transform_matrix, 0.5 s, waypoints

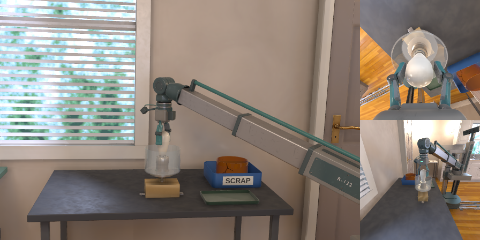R 700 -634 229, 0 0 -100, -52 -86 0, 65. Base. Camera 873 1011 561, -14 -98 -15, -99 14 3
matrix: 0.855 -0.518 0.000 0.700 -0.518 -0.855 -0.001 -0.634 0.001 0.001 -1.000 0.229; gripper: 0.065
base: 0.000 0.000 0.000

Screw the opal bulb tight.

matrix: 0.974 0.225 0.001 0.701 0.225 -0.974 -0.001 -0.633 0.001 0.001 -1.000 0.229
base: 0.000 0.001 0.000
